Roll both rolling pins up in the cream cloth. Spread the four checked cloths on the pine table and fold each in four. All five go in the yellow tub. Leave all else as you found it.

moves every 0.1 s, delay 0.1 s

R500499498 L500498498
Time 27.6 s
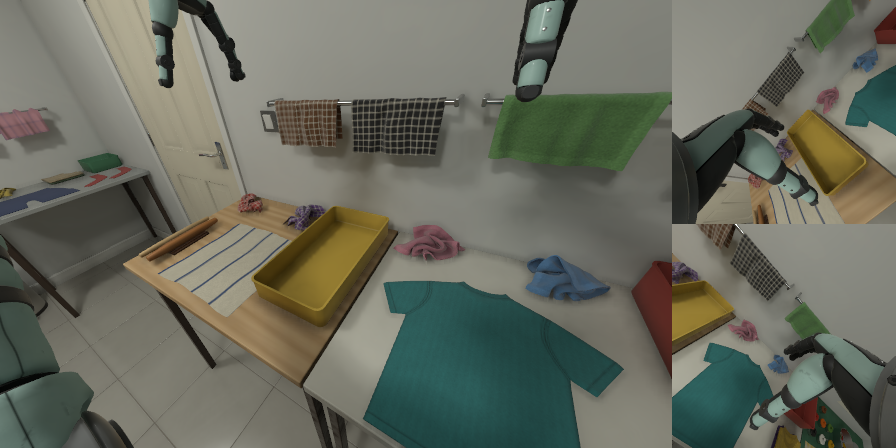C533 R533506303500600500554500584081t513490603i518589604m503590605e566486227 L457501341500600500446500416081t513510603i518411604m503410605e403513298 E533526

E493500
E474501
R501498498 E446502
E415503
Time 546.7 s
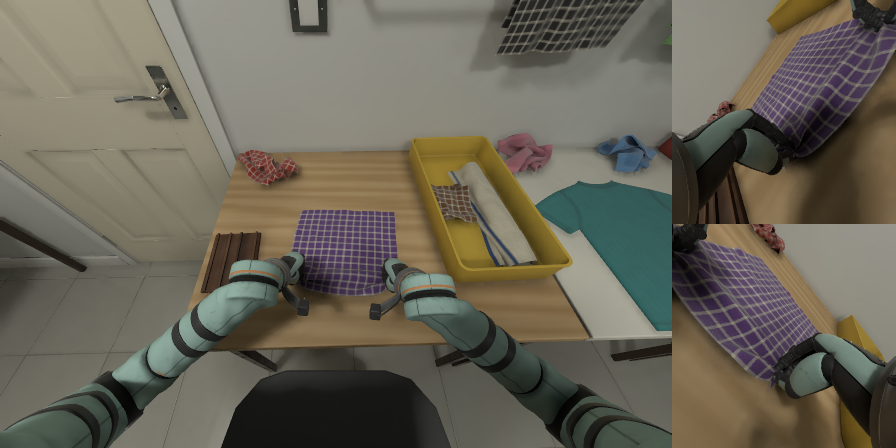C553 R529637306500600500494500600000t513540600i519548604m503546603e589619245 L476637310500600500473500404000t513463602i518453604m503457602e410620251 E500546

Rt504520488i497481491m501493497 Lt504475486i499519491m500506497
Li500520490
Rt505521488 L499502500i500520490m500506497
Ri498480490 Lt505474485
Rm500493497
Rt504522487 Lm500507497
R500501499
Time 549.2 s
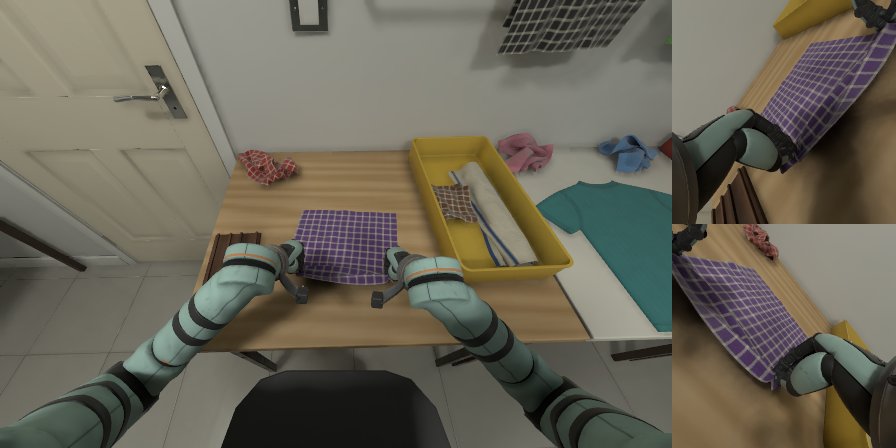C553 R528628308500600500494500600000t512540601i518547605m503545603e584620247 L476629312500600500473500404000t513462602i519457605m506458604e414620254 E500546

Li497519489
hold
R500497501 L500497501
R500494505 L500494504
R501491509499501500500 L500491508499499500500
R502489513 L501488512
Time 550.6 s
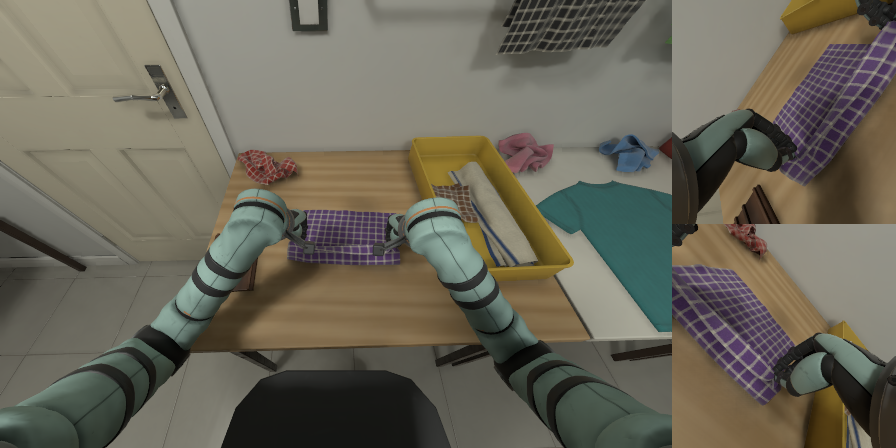C553 R531621323500600492497508600000t512540601i519546605m503545604e576617262 L477621327499600491477491403000t512462602i519456605m506458604e424615269 E500546

R502497518496501500500 L502497518496499501500
R502498517497501500500 L502498517497499501500
R503499517497501500500 L502500516497499501500
R502501517496501500500 L502501516496498501500
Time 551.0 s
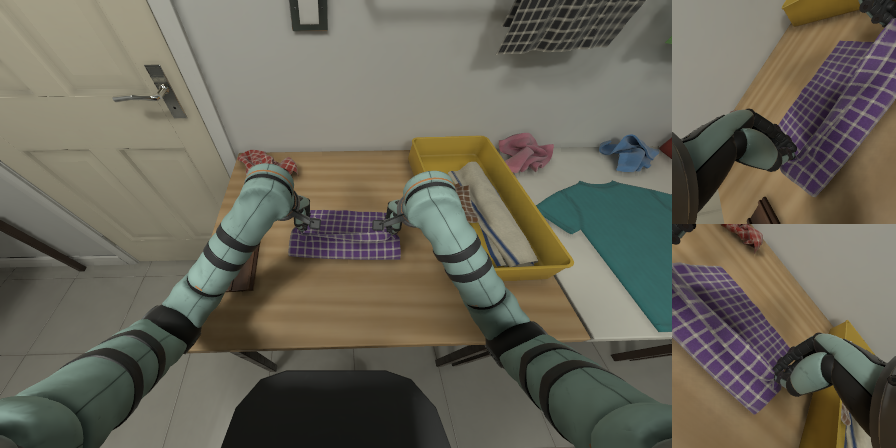C553 R532620331500599485498515599000t512540601i519546605m503545604e574614269 L478620335497599485479485404000t512462603i519456605m506458604e428611276 E500546

R502503517496501500500 L502503516496499501500
R502505517496501500500 L502505516497499501500
R502506517496501500500 L501507516497499501500
R502507516497501500500 L501508516496499500500
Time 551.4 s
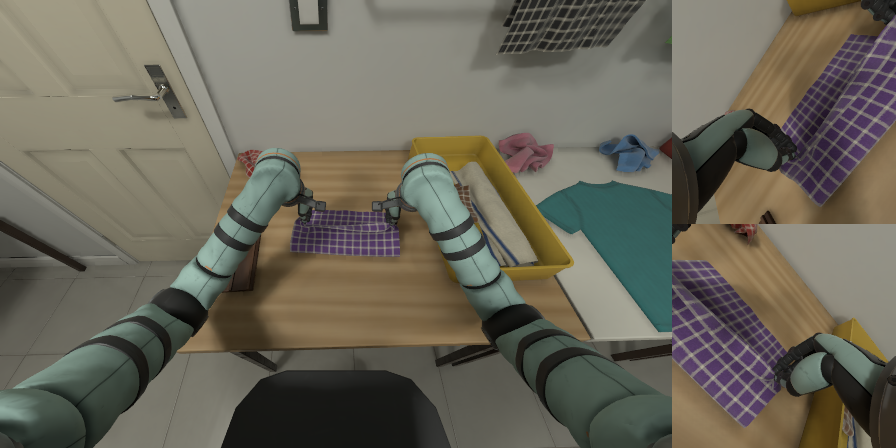C553 R533622339500598478500522598000t512540601i519546605m503545604e572610275 L479622342496598479481478404000t512462603i519457605m506458604e431607281 E500546

R502507514497501500500 L501507514497499500500
R502506510498501500500 L501505510498499500500
R501503506t505523486 L501503506
R500500502500500500500 L500500502500500500500
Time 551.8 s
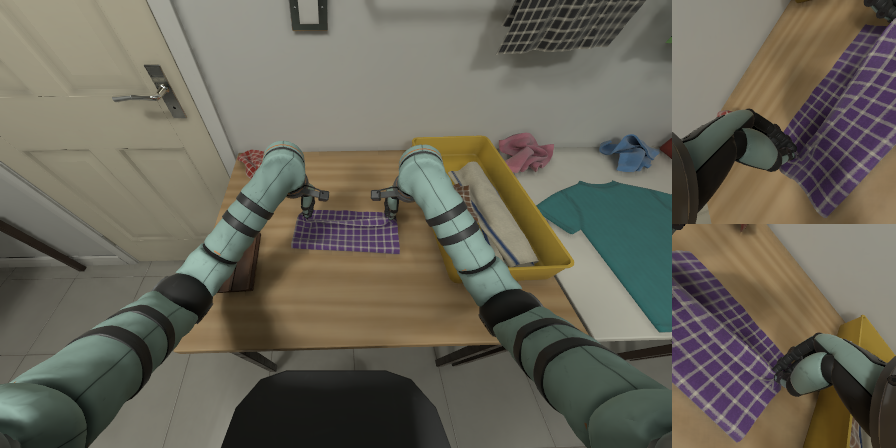C554 R534626346499596473501527596000t512540601i519546605m503545604e572607279 L480626349495596473482473405000t512462603i519457605m506458604e433603285 E500546

hold
hold
hold
hold
R500501500497500500500 L500501500497500501500
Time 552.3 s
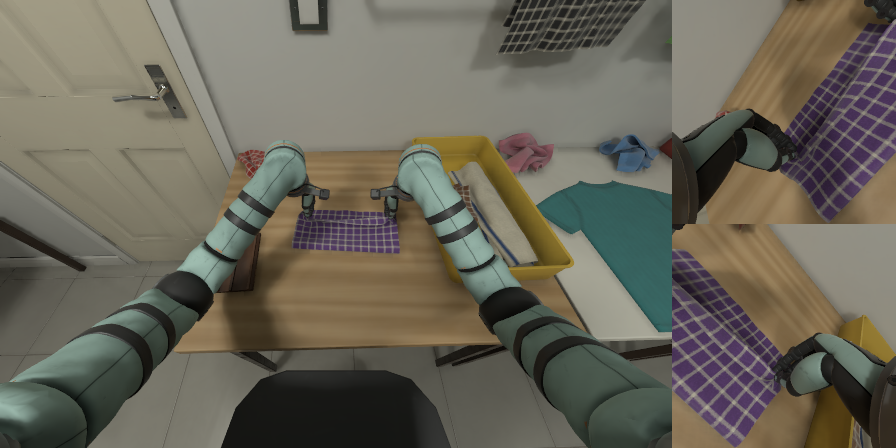C553 R534626347499596473501527596000t512540601i519546605m503545604e572607279 L480626350495596473482473405000t512462603i519457605m506458604e434603286 E500546

R500503502494501500500 L501504502494499501500
R501505504491501500500 L501506504491499501500
R501507505489501500500 L500507505489499502500e506482515
R501508505489501500500 L500508505489499502500e504479517
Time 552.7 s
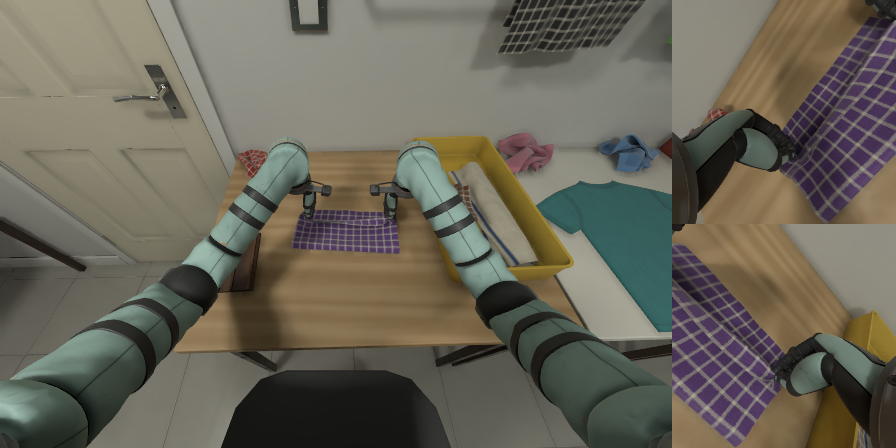C553 R534628348499594465502535594000t512540601i519546605m503545604e570605282 L480628351494593465484464408000t512462603i519457605m506458604e436601288 E500546

R500508504489502500500 L500508504489498502500e508481514
R500506503491502500500 L500506503491498501500
R500503501494501500500 L499503501494499501500
R501501499 L499501499
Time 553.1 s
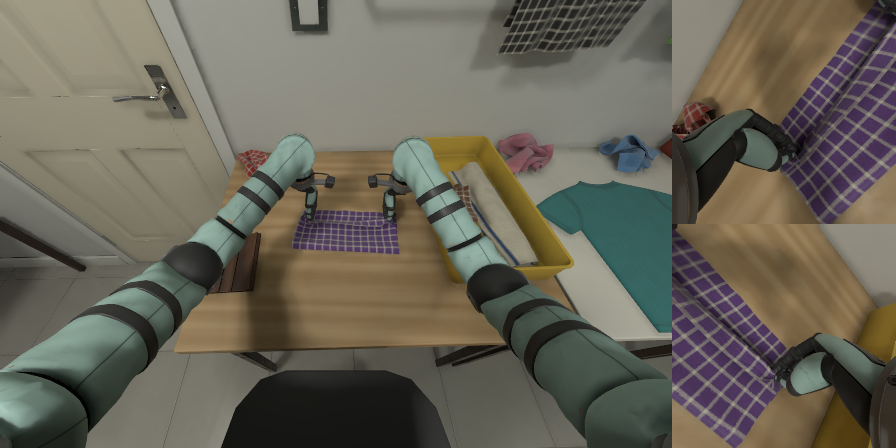C553 R534632350498586449504551586000t512540601i519546605m503545604e566600286 L481632352493586450487449415000t512462603i519457605m506458604e439593294 E500546

hold
hold
R500498499 L500498499
hold
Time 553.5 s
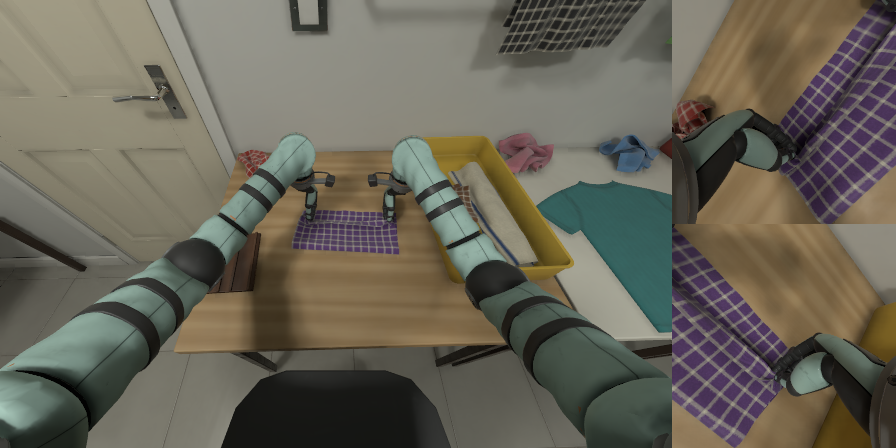C553 R534633350498585448504552585000t512540601i519546605m503545604e565600287 L480633353492585448487447416000t512462603i519457605m506458604e440592294 E500546

Lt505474484
R500499500504500500500t504516492i498485493m501494498 L500499500504500499500t503481490i498514493m498506497
R500499502507500500500t502501500i498496498m501500500 L500499501507500499500t501495498i499504498m498500499
R500499502509500500500t501489503i500504500m501505501 L500499502509500499500t501509502i499493501m498492501
R500499502509500500500t502488503i502503500m501505501 L500499503509500499500t501508502i500495500m499494501
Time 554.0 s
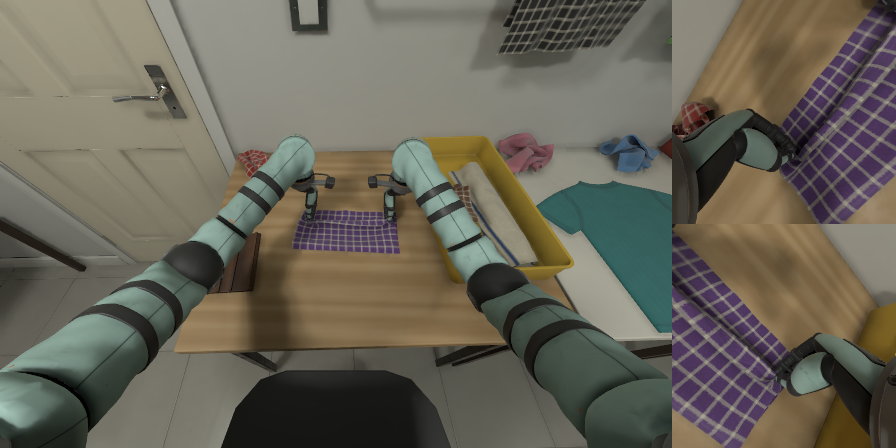C553 R534633351498588452504548588000t511540601i516547605m503545604e566601286 L481633353493588452487452413000t511462602i518456605m505458604e439594293 E500546

R500499503509500500500t501483503i501506500m501509501 L500499503509500498500t502515502i499490500m498489501
R500499504509500499500t500492501i501503500m500504501 L500499503509500498500t500507501i500496500m499496501
R500498504509500499500t500493500i500506500m500506500 L500499503509500499500t500508500i500493500m500493500
R500498504509500500500t500498500i500503500m500502500 L500498503509500499500t500502500i500498500m500498500
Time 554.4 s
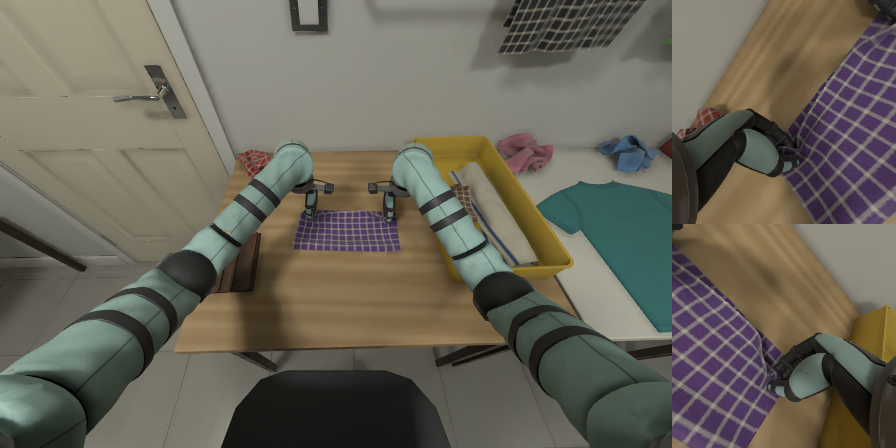C553 R534634353499594465504535594014t513525605i518552605m504553605e569603283 L481634356495594465486465407013t513473604i517448605m503447605e435597291 E500546

R500499503509500500500t500495500i500506500m500506500 L501498504509500498500t500506500i500494500m500494500
R500498503509500500500t500497500i500503500m500503500 L501499504509500498500t500502500i500498500m500498500
R500498504509500500500t500494500i500506500m500506500 L500498504509500499500t500507500i500493500m500494500
R500498505509500499500t500497500i500502500m500502500 L500497504509500499500t500502500i500498500m500498500
